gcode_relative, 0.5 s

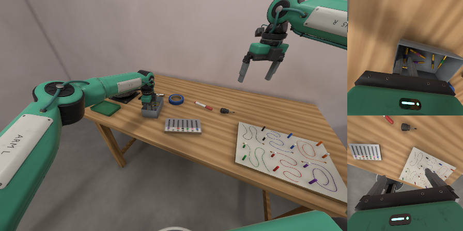R 559 -412 309, 0 0 -100, 0 -100 0, 110. L 767 29 41, 0 -1 -100, 96 -27 0, 14. Camera 140 -16 518, 75 -12 -65, -16 -99 0

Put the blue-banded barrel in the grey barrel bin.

T2 G91 G1 X-14.0 Y4.1 Z106.8 A0.0 B0.0 C0.0 S53.9
